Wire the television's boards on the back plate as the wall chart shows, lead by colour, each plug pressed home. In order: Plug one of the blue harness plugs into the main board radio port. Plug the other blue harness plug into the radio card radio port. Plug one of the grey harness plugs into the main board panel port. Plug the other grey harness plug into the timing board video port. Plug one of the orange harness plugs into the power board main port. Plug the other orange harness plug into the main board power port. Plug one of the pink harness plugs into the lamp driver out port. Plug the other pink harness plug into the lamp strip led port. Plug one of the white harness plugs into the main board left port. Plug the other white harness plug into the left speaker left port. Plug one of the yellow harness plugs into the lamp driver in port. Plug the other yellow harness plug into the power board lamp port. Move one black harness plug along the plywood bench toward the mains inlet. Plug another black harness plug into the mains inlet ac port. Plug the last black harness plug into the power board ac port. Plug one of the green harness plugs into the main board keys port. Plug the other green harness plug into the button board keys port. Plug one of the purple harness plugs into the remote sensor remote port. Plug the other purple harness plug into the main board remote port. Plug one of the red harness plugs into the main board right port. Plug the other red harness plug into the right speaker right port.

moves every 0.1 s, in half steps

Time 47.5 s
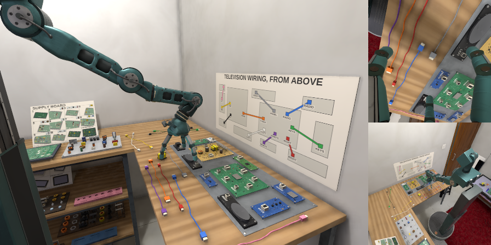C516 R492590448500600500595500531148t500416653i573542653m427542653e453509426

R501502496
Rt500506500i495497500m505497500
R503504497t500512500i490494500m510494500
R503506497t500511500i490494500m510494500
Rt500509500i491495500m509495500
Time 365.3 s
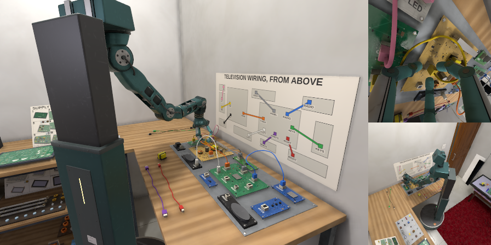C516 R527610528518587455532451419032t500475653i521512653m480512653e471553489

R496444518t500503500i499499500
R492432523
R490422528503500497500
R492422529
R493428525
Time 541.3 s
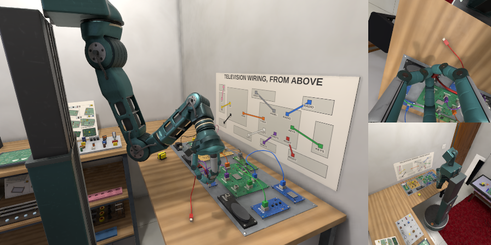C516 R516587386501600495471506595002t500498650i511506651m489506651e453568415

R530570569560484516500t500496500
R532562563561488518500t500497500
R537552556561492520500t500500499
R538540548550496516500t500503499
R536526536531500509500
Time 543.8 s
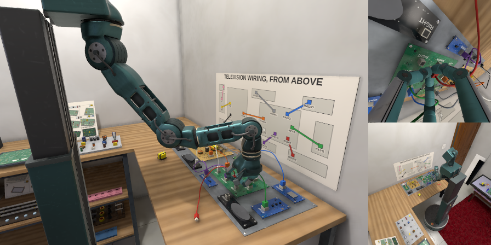C516 R546607417481583553467444576002t500498651i511506651m489506651e481554410

hold
hold
hold
hold
hold
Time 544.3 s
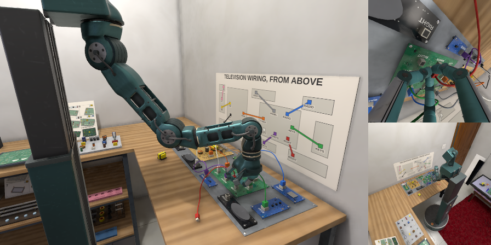C516 R546607417481583553467444576002t500498651i511506651m489506651e481554410

hold
hold
hold
R497500497496500499500
R499502496491502497500
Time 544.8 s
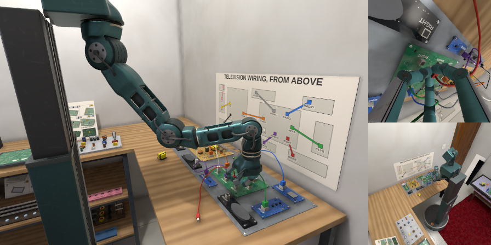C516 R546607416481583552467445577002t500498651i511506651m489506651e481554410

R503504497487502495500
R503504497484502496500
R501504496
R497506497494502498500
hold
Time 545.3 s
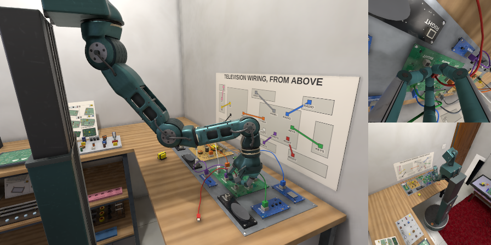C516 R548608416484588544467453582002t500498651i511506651m489506651e480554412

hold
R496500499
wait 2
R494502498
R494506498502502501500
R494508498
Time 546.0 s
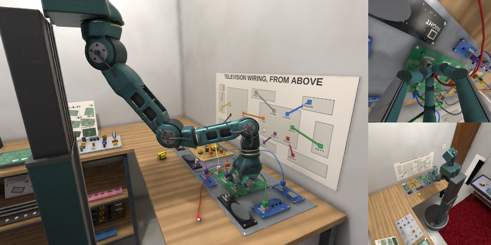C516 R548609416485588544467453582002t500498651i511506651m489506651e480555412

R497506497502502501500
R496504499
R496504499
R494506500
R494508498
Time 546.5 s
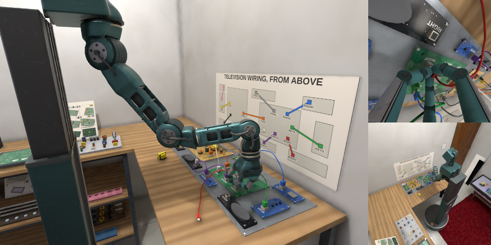C516 R548611415485588545468453582002t500498650i511506651m489506651e480554412

hold
R496504501
hold
hold
hold
hold
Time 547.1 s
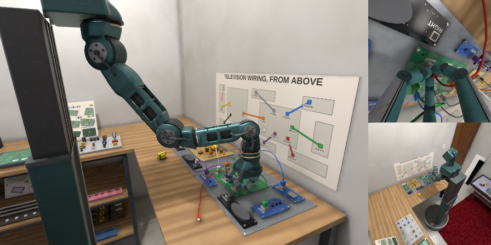C516 R548611415485588545468453582002t500498650i511506651m489506651e481554412

R493504502498500499500
R493506502
R493510502498500499500
R492514504498500499500
R492516504496500499500
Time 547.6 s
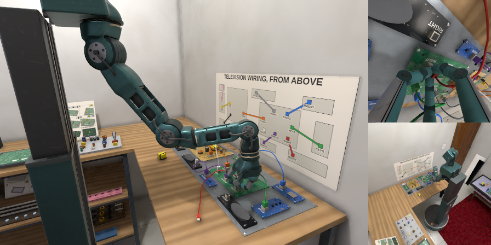C516 R548611415486589544467454583002t500498650i511506651m489506651e480555412

R492518505496500501500
R492520505496500501500
R493522506496500501500
R493520506
R492518505
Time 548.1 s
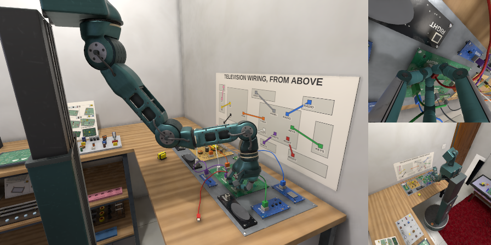C516 R548613415486590541467457584002t500498650i511506651m489506651e479555413

R492518505498500499500
hold
hold
R492512504t500487503i484491492m516491491
R495508502t500479502i506504502m493504501
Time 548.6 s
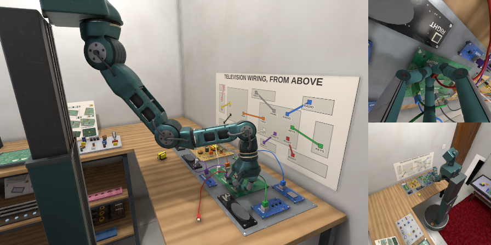C516 R548613415487590541467457584006t500492651i511507651m489507651e479555413

R496506501500500500500t500476502i508505502m491505502
R494502500t500490501i509505502m491505502
R494494498t500498501i505503501m495503501
R495492496i501500500m499500500
R498488493i498499500m502499500
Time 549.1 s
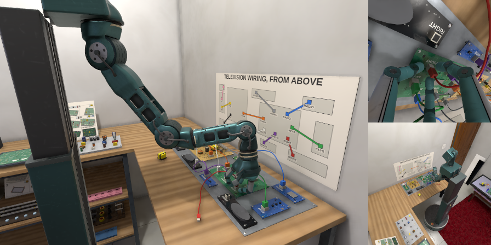C516 R548612415487590541467457584028t500479653i519511653m481511653e479556413

R500480489t500501500i498499499
R502470484t500501500
R502462477t500501500
R493454468
R477450459
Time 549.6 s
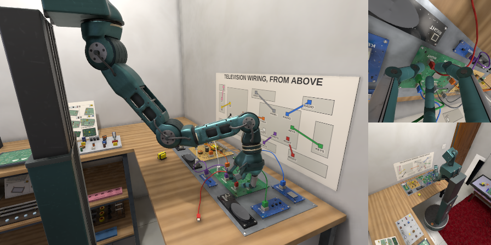C516 R548603410487591541467458584024t500480653i518510652m482510653e480554411

R463450455
R457454454
R453464459
R457472465500500500500
R462472471495498496500
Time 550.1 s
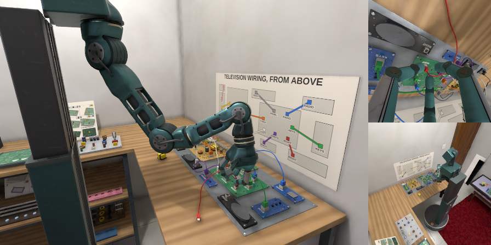C516 R538593400488591540466458584024t500480653i518510652m482510653e475557406

R468468478488498491500
R471464487475500482500
R466464494460502477500
R457470501450508480500
R449478505446512485500
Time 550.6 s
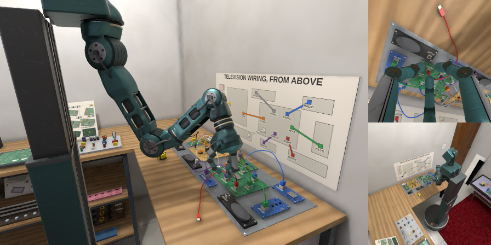C516 R530584397504599510465492593024t500480653i518510652m482510653e465563412

R443486505445518488500
R440492506443520492500
R438500505443522494500
R438508505443522494500
R440528506443522494500
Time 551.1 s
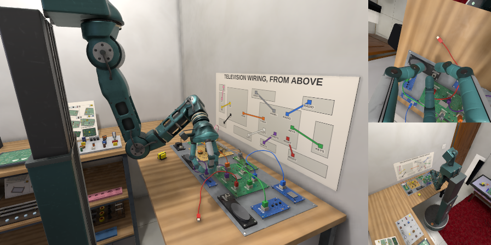C516 R515583397509591460484541590024t500480653i518510652m482510653e447570423

R442550507444520495500
R452580504451518495500
R466598500461514496500
R478596496473510499500
R486580491483506500500
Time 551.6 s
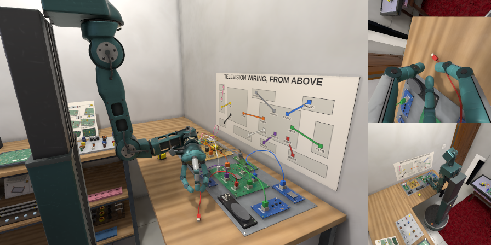C516 R506602396504570429496572570024t500480653i518510652m482510653e436571423

R492556482492504499500
R496534477
R497516484
hold
R496502499
hold
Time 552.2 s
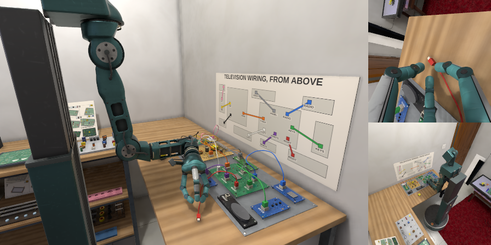C516 R506609393504568427497573568024t500480653i518510652m482510653e437571423

R497504497
R499512491496504501500
R502520484492508499500
R503526475487510500500
R502530471489510500500
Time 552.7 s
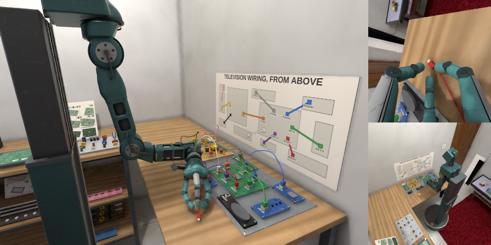C516 R506613390500563422500578563024t500480653i518510652m482510653e441571424

R500526472494506500500
R496520475498502499500
R494514481
R494510487
R496506492
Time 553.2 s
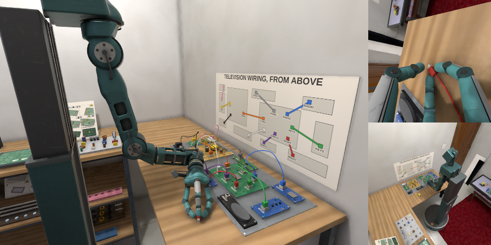C516 R506617385498562421502579562023t500480653i517510652m483510653e443570424

hold
Ri500500501
Rm499501500
Rt500503500i499499501m502499500
Rt500505500i496498500m504498500
Rt500505500
Rt500505500i496498500m504498500
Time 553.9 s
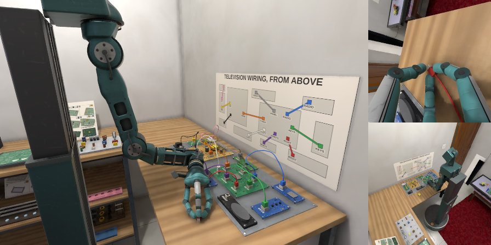C516 R506617385498562421501579562015t500484653i514508652m486508652e443570423

Rt500505500i501500500m499500500
Rt500505500
Rt500505500
Rt500505500
Rt500505500
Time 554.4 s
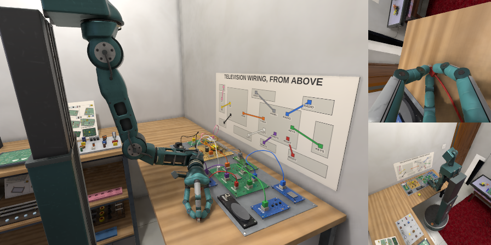C516 R506617385498562421501579562010t500492653i514508652m486508652e443570423

Rt500503498i496498498m504497498
Rt500511493i484491491m516491491
Rt500520485i472484480m528484480
Rt500523482i468481473m532481473
Rt500520485
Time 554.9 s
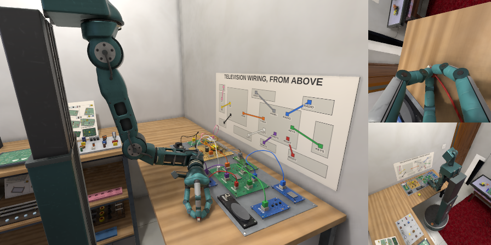C516 R506617385498562421501579562001t500499648i511507651m489506651e443570423

Rt500517488m532482473
Rt500516489i468482473
Ri468482473
Rt500496503
Rt500493504m532482472
Rt500491504
R496500499
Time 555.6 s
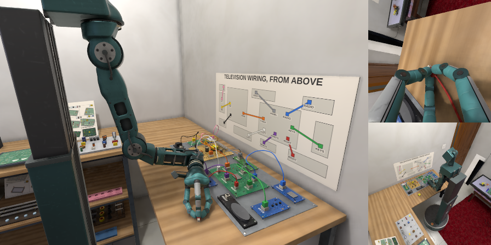C516 R506617385498562421501579562004t500494651i511506651m489506651e443570423

Rt500497501
Rt500503499
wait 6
R497500497
hold
hold
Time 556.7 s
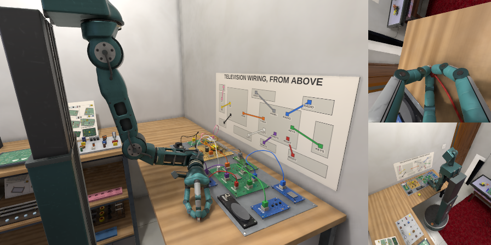C516 R506617385498562421501579562005t500493651i511507651m489506651e443570423

hold
R499486497505502498500
R499472496511504498500
R502454494523506496500
R503444492533506497500
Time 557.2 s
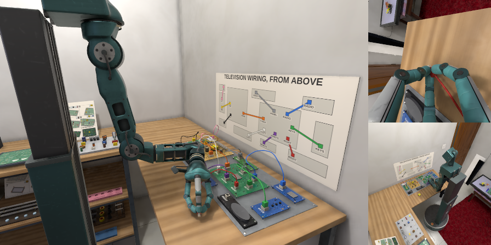C516 R507610384497571429505571570005t500493651i511506651m489506651e441571422

R508442496541506498500
R513448500548502498500
R523456508554496498500
R531468515558488498500
R539478521558482498500
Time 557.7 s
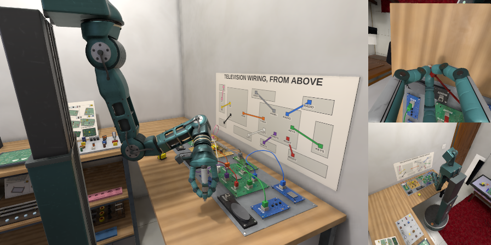C516 R513599388500595468502532595005t500493651i511506651m489506651e445570420

R543486522558476498500
R543494522558472500500
R541504521557470506500
R540512519558472511500
R536516518557474512500
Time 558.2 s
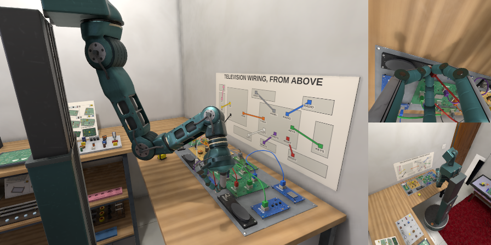C516 R524600395496598519479481596005t500493651i511506651m489506651e458567414

R531516515558476515500
R529516513557478514500
R529516513548484509500
R528520517536490507500
R525524518520496503500
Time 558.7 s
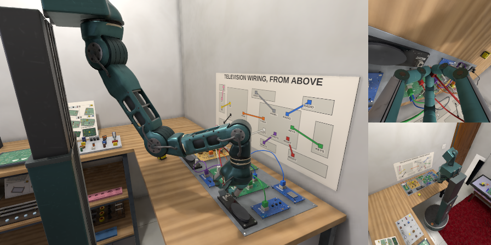C516 R532604400480581555470442575005t500493651i511506651m489506651e472559403

R522526515
R514522509
R505516504
hold
hold
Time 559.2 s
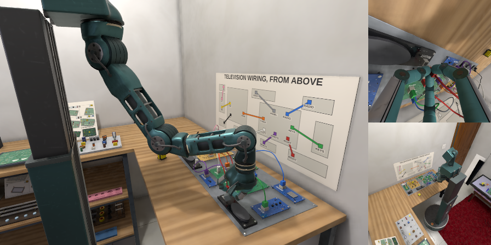C516 R536608402480581556469441575005t500493651i511507651m489506651e474557403

hold
R498504499497502497500
R497506501493502495500
R497508501
R496510501
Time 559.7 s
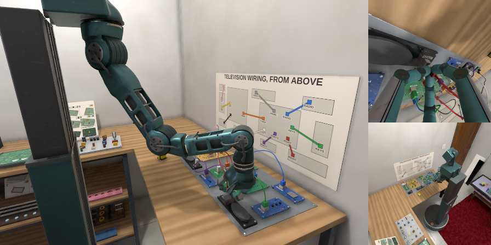C516 R536609403483583553469444577005t500493651i511507651m489506651e473558404

R496508499
R496506499
R496506499
R496508499
hold
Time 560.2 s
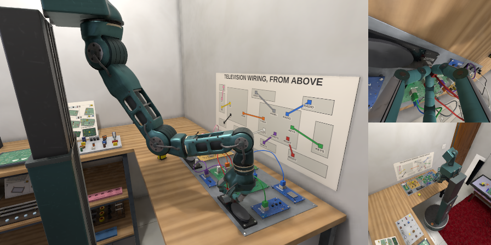C516 R536611403483583553469444577005t500494651i511507651m489506650e473558405

hold
hold
R496504501498502499500
hold
R495508502498500499500
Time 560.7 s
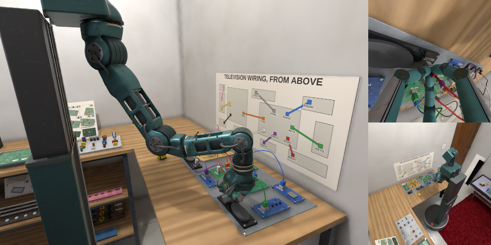C516 R536611403483583553469445577005t500494651i511507651m489506650e473558405

R495510502498500499500
R495514502496500499500
R494516504t500506496
R494518504496500501500t500509494
R494520504496500501500t500511493
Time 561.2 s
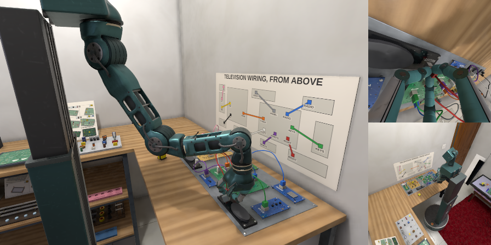C516 R536612403484585550468447579003t500496649i511507650m489506650e472559406

R494522504t500512493
R494518504498500499500t500512493
Rt500512493
hold
hold
hold
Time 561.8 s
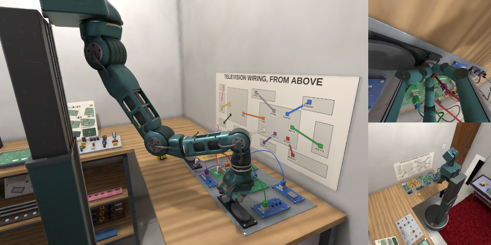C516 R536613403485586549468448579002t500497649i511507650m489506650e472559406

R494512504t500499500i482490489m518490489
R495508502t500499500i499500500m501500500
R496504501500500500500i501500500m499500500
R496500499t500499500i501500500m499500500
R496498499t500498500i501500500m499501500
R496494499t500497500i501501500m499501500
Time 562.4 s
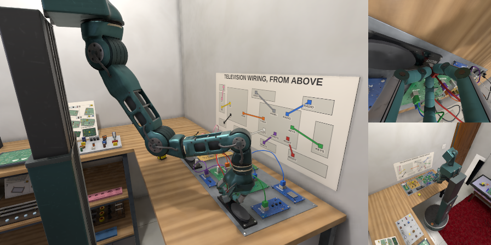C516 R536613402484586549468448579008t500495649i514508651m487507651e472559406

R498486495t500486501i508505500m492505500
R500480487t500480502i515509500m484509500
R504470478t500482502i512507501m488507501
R507458470t500490502i505503501m494503501
R504444461t500496501i499499501m501500501
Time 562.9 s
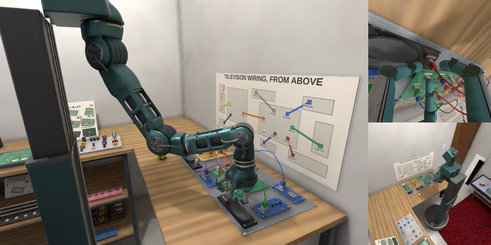C516 R538606399485586549468449579042t500474652i527515652m474515652e474557404

R499436451499500497500t500498501
R495434443492502493500
R493434438482506485500
R489436436470510476500
R487440436462512469500
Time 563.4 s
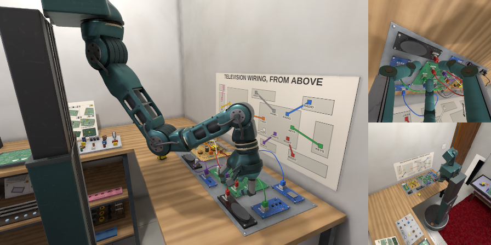C516 R538589384496592539466462586040t500472653i525514653m476514652e474556399

R484440439461514467500
R483442441460514468500
R483448449467514473500
R485458460474512478500
R488468470480508484500
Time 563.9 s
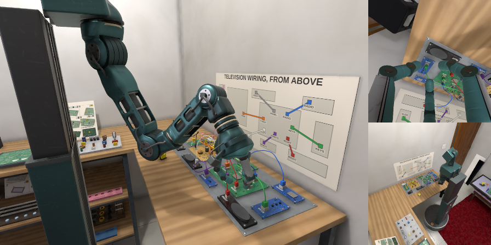C516 R535575370524597507472499596040t500472653i525514653m476514652e466561402

R489478479487506489500
R491490488494504493500
hold
R497502497
hold
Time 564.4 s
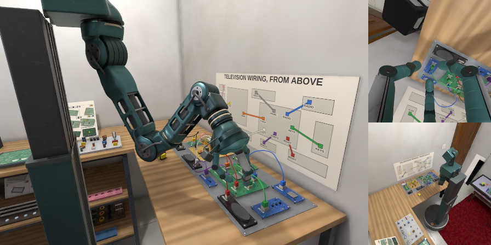C516 R534572367529596500475507597040t500472653i525514653m476514652e464562403

hold
hold
R497502497500500500500
hold
hold
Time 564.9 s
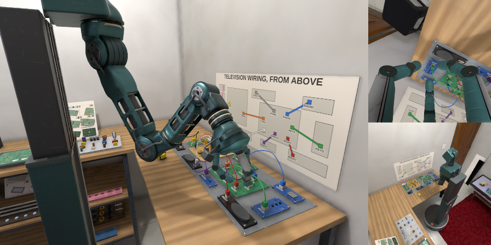C516 R534572367529596500475507597040t500472653i525514653m476514652e464562402

hold
hold
hold
hold
hold
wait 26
done
